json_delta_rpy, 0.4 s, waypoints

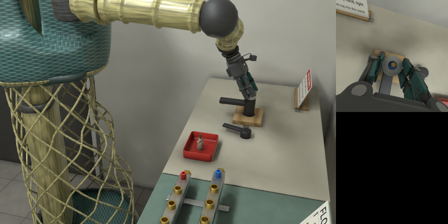R 762 -153 130, 44 -24 -86, -46 -89 1, 46. Base. Camera 202 -1614 842, 12 87 -47, 99 -14 0

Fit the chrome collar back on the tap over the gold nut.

{"arm": {"position": {"x": 0.2, "y": -7.8, "z": -3.3}, "rotation": {"roll": -0.4, "pitch": 0.0, "yaw": -0.4}, "grip": 0.32}, "base": {"forward": 0.2, "left": 0.0, "turn_left": 0.0}}
